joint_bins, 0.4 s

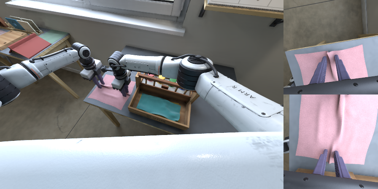R joints 75 -10 -96 53 -100 79 -2, 482 93 13, 0 1 -100, 92 -39 0, 23. L joints 71 36 -84 68 78 -79 -81, 558 269 13, 0 0 -100, 92 -39 0, 26. Torso joints 347. Base. Head -2 58. Camera 137 -3 542, 53 -2 -85, -3 -100 0

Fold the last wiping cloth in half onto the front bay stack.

128 126 128 126 128 129 127 34 128 128 129 126 129 128 126 42 128 128 128 128 128 128
